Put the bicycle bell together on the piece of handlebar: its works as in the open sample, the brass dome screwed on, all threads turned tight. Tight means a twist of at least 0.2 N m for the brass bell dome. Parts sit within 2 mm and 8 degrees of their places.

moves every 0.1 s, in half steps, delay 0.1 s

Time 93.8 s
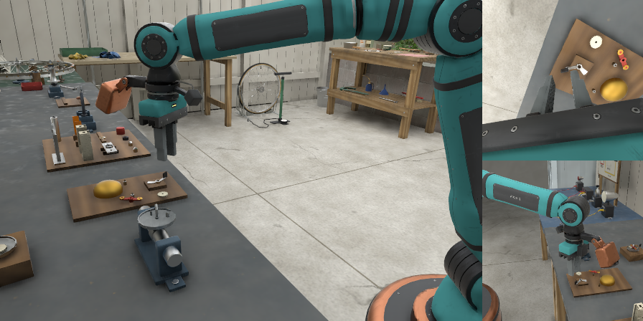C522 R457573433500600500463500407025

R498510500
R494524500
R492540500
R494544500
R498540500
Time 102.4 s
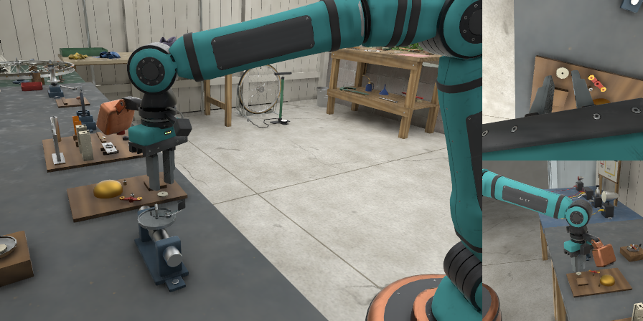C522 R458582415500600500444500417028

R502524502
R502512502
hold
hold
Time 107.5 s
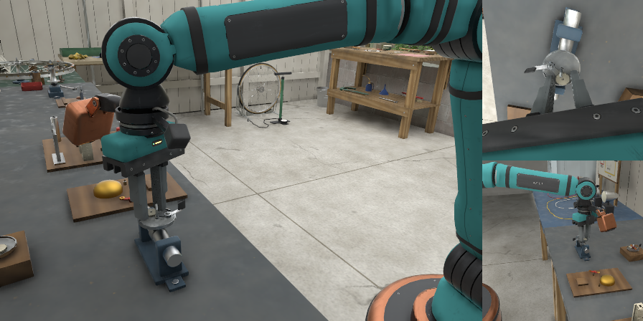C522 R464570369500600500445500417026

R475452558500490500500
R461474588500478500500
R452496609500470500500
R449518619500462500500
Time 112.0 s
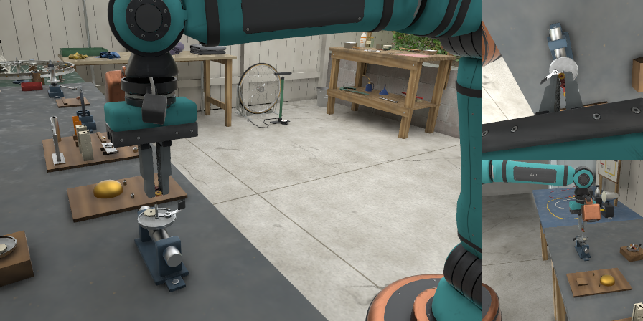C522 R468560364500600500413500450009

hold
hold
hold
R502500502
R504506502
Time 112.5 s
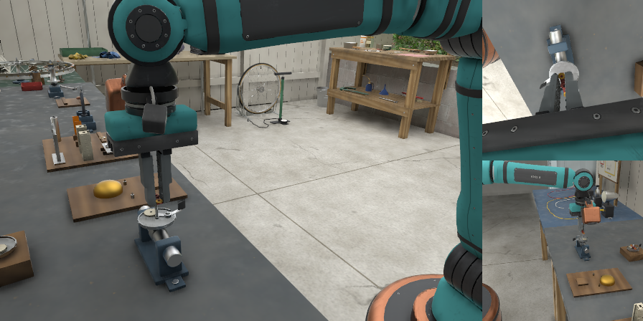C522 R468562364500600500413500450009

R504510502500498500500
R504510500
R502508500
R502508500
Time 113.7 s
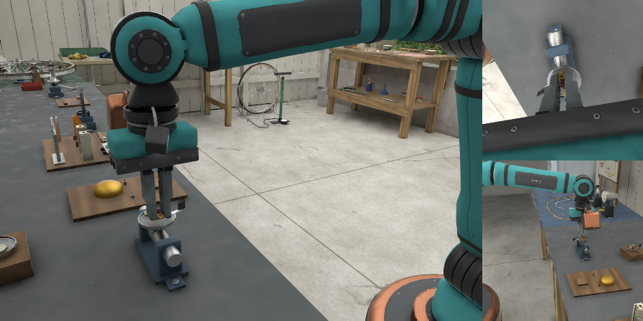C522 R469569364500600500414500449009

R502498500
hold
hold
R502496500500500500531
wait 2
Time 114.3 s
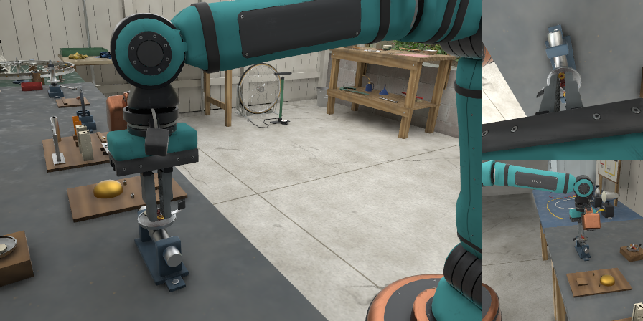C522 R468569364500600500414500449009

hold
hold
hold
R504488502
R504470502
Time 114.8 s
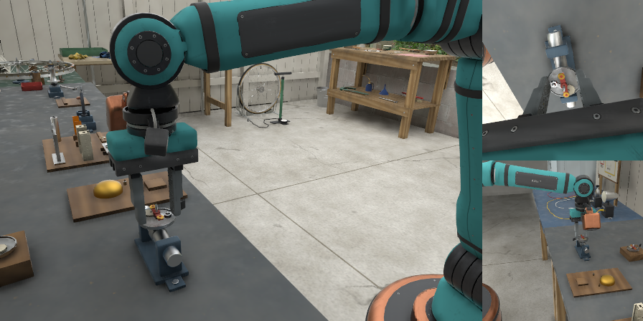C522 R468569364500600500414500449040

R497456512500498502500
R482452529500492502500
R463462552500478500500
R446474575500460500500
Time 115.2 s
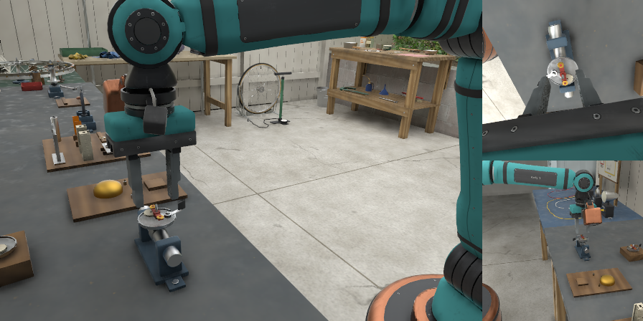C522 R467562367500600500415500447040

R435488590500444500500
R434496594500432500500
R435500592500426500500
R439506588500422500500
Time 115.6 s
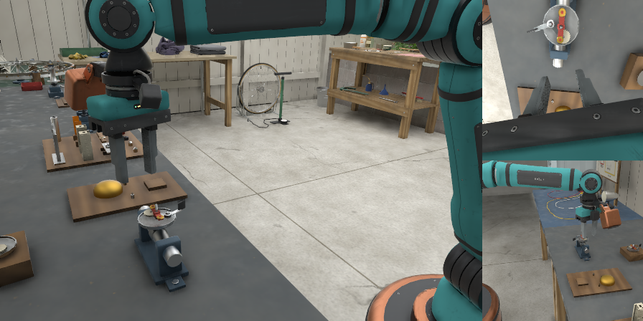C522 R455560382500600500439500421040

R443508584500422502500
R443510582500422502500
R443514584500422502500
R439520588500422500500
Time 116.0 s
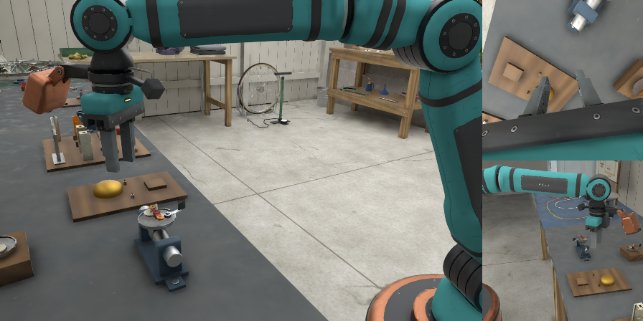C522 R444562397500600500482500402040

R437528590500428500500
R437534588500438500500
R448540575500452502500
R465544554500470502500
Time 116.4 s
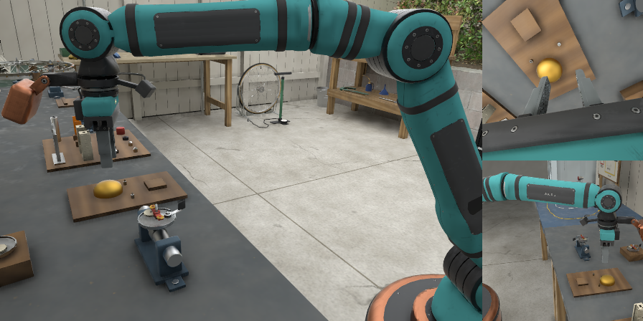C522 R433568412501600500525500403040

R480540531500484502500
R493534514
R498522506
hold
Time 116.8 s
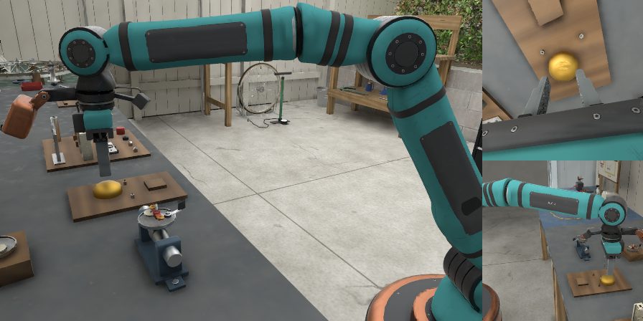C522 R429575418500600500535500406040

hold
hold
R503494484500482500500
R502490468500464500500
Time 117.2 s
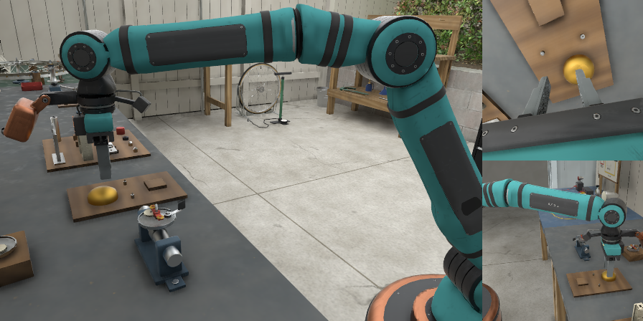C522 R429576418500600500535500406040

R501494458500452500500
R502500462500454500500
R503504476500468500500
hold
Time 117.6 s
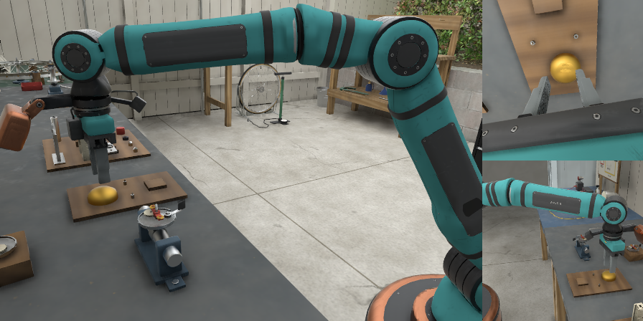C522 R429576411500600500559500419040

hold
hold
R502502502498500500531
R502508502
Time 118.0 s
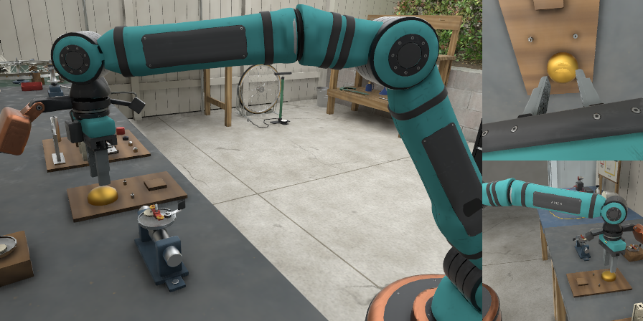C522 R429577410500600500562500422042

R502516502
R502522500
R504528500
R504532500
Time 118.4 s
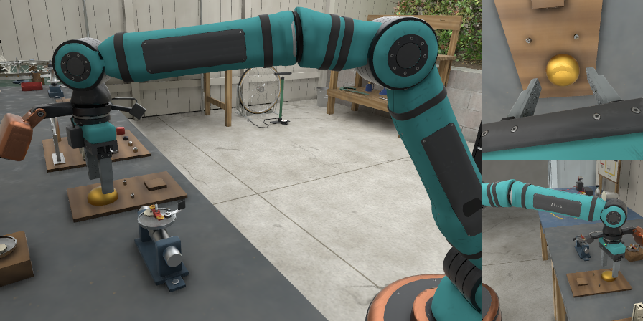C522 R429581410500600499562499422071

R502530502
R502522502
R502512502
hold
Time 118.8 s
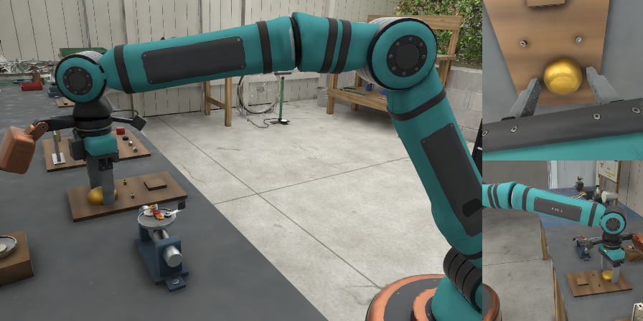C522 R429586411500600499562499422071

hold
hold
R502496500500500500480
hold
hold
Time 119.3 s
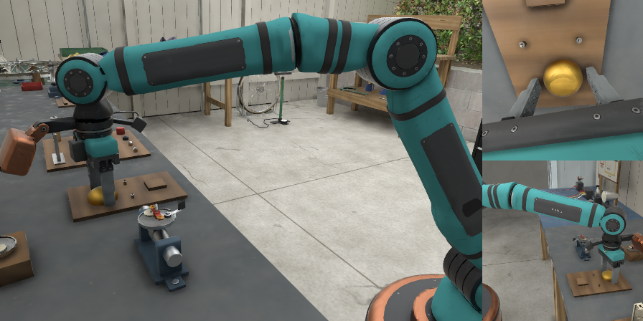C522 R429586411500600499562499422058

hold
hold
R502484500500500500493
R504470500
R508450496500496500500
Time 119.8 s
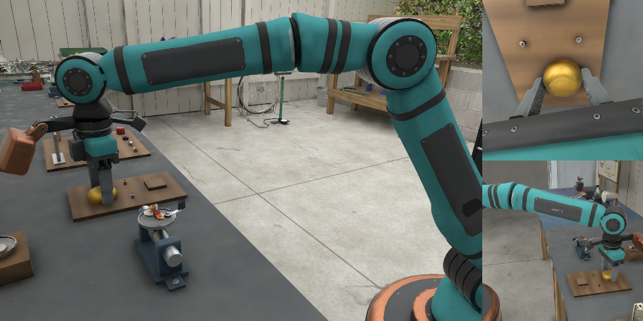C522 R429585410500600499562499422056

R515434489500488500500
R530420468500472500500
R549414447500454500500
R564418428500436502500
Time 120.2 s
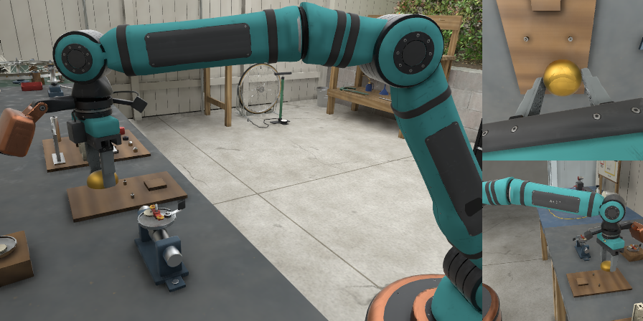C522 R432574407500600500570499429056

R573430419500424500500
R577446415500418500500
R579458413500416498500
R581466411498416498500
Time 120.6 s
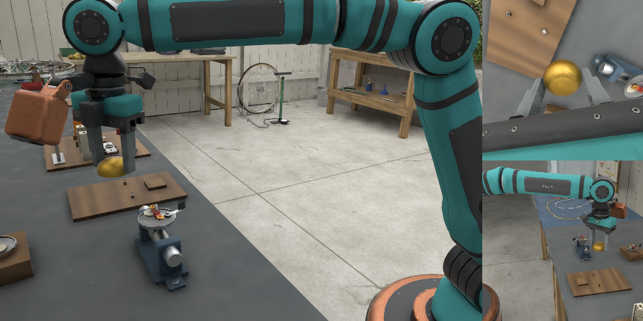C522 R444563393500600500595501468056

R585472409498418498500
R587482407498426498500
R585490407500438500500
R571502422500458500500
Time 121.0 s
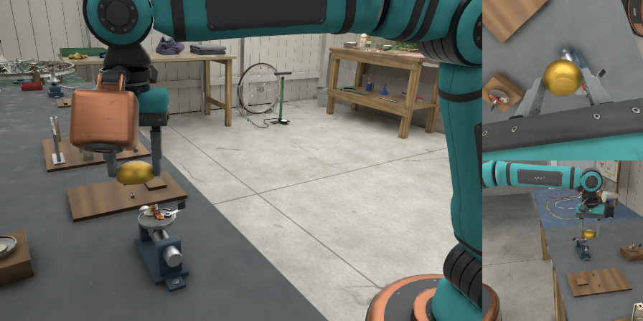C522 R458559377500600500599500516056

R553512441500476500500
R530520468498490498500
R515524487
R506516498
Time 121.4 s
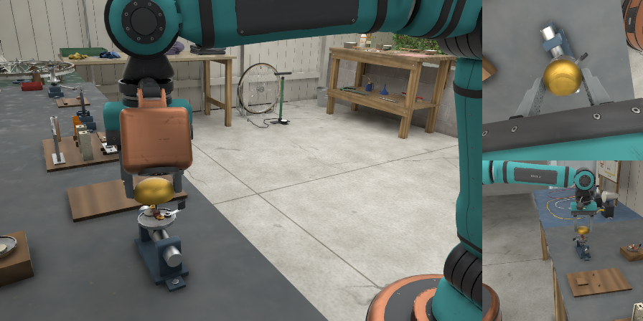C522 R467561367500600500595500531056

R504506502500500500500
hold
hold
R502496500
hold
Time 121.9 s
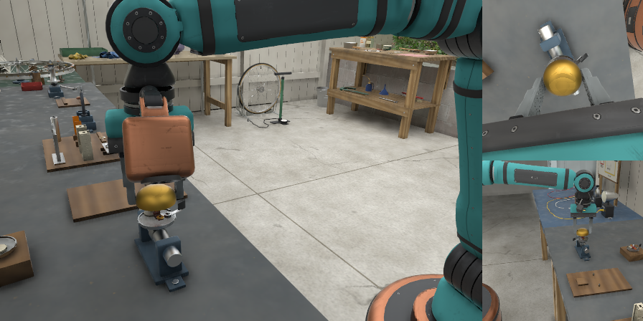C522 R467563367501600500595500531056

R502500500
R502504500
R502508500
R502508500
R502508500
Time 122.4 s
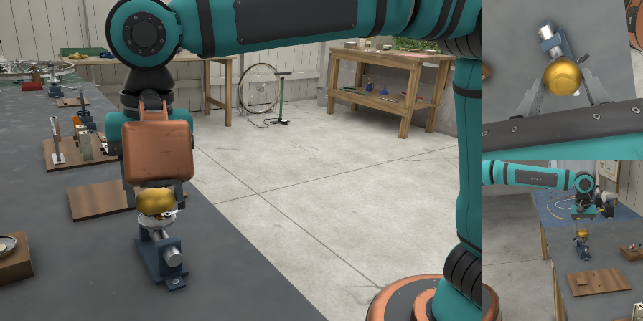C522 R467564366501600500595499531056

R502508500
R502508500
R502508500
R504508502
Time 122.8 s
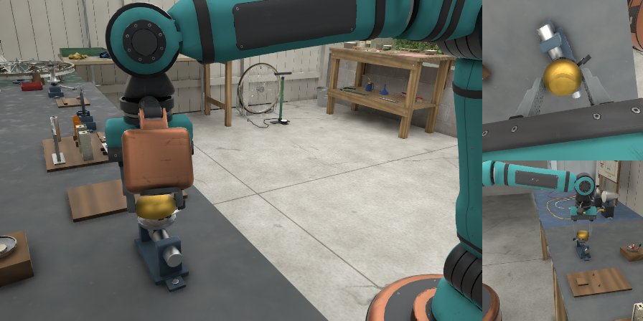C522 R467566366501600500595499531056

R504508502
hold
hold
hold
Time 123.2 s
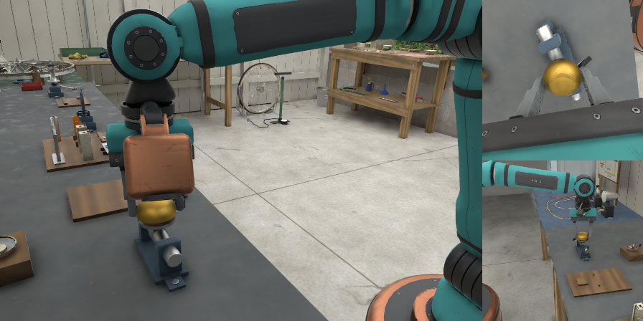C522 R467568366500600500595500531056

R502498500500528500500
R502498500500558500500
R502498500500592500500
R502498500500614500500
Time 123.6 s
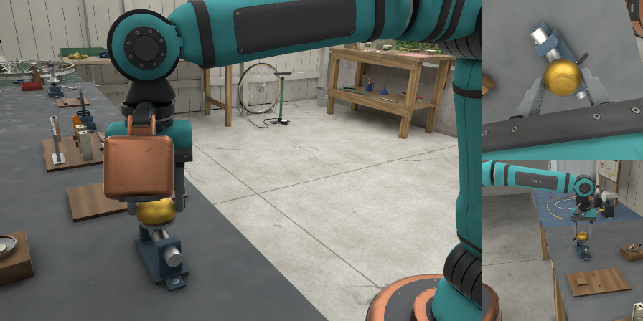C522 R467568366501600500599499510056

R502498500500626500500
R502498500500630502500
R502498500500630502500
R502498500500630502500
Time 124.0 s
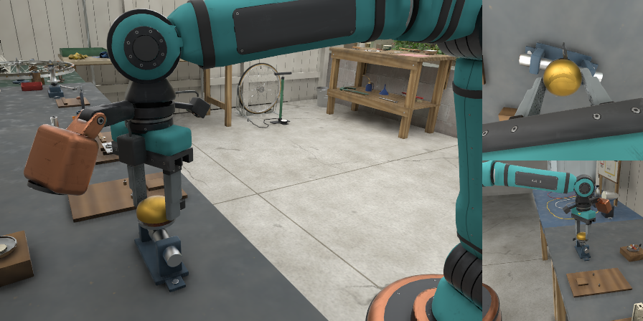C522 R467568366501600500579499438056

R502498500500630502500
R502498500500630502500
R502498500500630500500
R502498500500630500500
